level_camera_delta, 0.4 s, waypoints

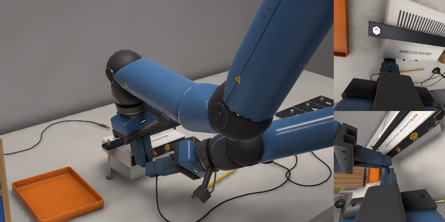R -16 551 960, -82 45 35, 57 64 51, 2. L -38 539 988, 16 98 13, 74 -21 64, 7. Camera 611, 1 39 92, 100 -3 0

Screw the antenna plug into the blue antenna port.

R500500501500501500498 L501500500482500521498
